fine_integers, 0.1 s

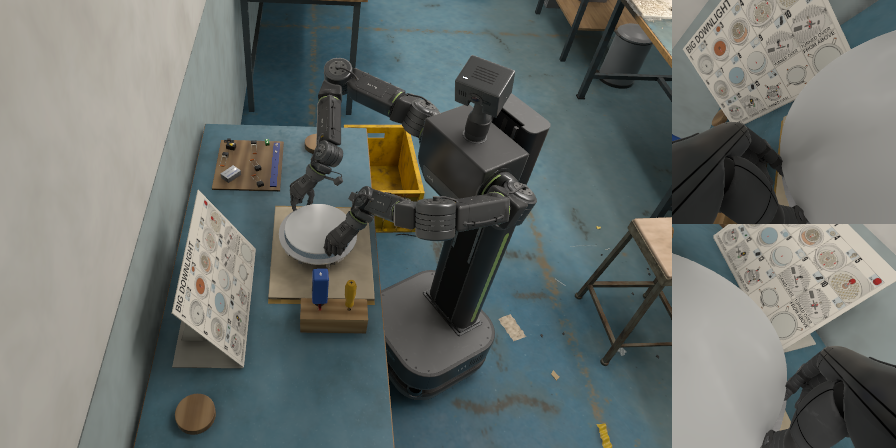R 471 -251 97, 0 0 -100, 100 -1 0, 20, tips 12 17 104, 12 62 105, 5 37 63, -9 34 55, -18 33 50. L 468 -42 99, 0 1 -100, -100 0 0, 19, tips 12 -18 104, 13 -62 105, 6 -36 62, -8 -33 55, -18 -33 50. Base. Camera 1087 868 1410, -38 -56 -74, -86 51 5
47089,-25067,9677,22295,22110,9,1974,1216,1689,10432,1226,6159,10537,548,3687,6254,-854,3353,5511,-1802,3278,4984,46825,-4218,9884,-22135,22237,52,1890,1236,-1754,10405,1255,-6191,10530,560,-3617,6227,-841,-3345,5543,-1763,-3293,4984,0,0,0

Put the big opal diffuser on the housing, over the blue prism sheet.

47189,-24744,9392,22293,22112,58,1569,1916,1917,10438,1282,5923,10516,545,3688,6264,-857,3357,5518,-1777,3278,4990,46972,-4513,9620,-22147,22253,-1,1540,1935,-2017,10387,1355,-6036,10523,557,-3618,6237,-852,-3364,5496,-1734,-3295,4990,-6,-4,-2
